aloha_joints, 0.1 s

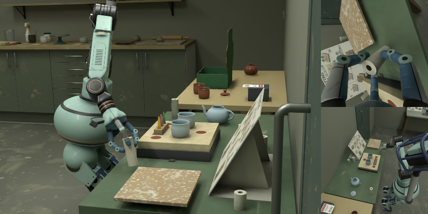R joints 70 41 100 101 32 86, 288 -588 859, 58 -40 -71, -23 75 -61, 32, tips 0 -21 145, 23 11 145, -23 12 146. Torso joints 213. Base. Camera 769 -2018 1362, -24 94 -24, 97 24 -3
[1.219, 0.715, 1.749, 1.770, 0.559, 1.509, 0.23, 0.000, -0.021, 0.145, 0.023, 0.011, 0.145, -0.023, 0.012, 0.146, 0.213, 0.000, 0.000, 0.000]

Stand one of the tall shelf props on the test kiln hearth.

[1.227, 0.672, 1.750, 1.696, 0.557, 1.588, 0.12, 0.000, -0.016, 0.143, 0.008, 0.008, 0.140, -0.007, 0.007, 0.139, 0.214, 0.000, 0.000, 0.000]
